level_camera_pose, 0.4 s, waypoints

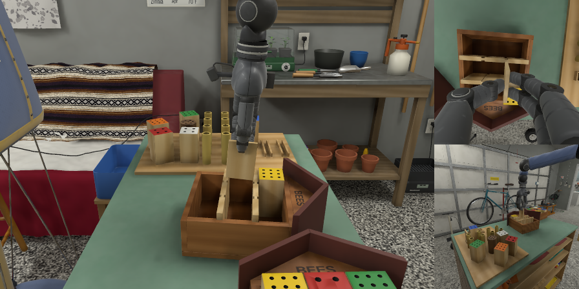R 54 283 704, -7 100 4, 10 -3 100, 1, tips 0 -13 176, 15 11 178, -15 11 178. Base. Camera 1319, 0 38 92, 100 0 0
R514571426493600504510497600001t500500500i500500500m500500500 B500500500

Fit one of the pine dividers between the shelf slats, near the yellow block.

R514572426493600504508497600000t500530482i500477489m500476488
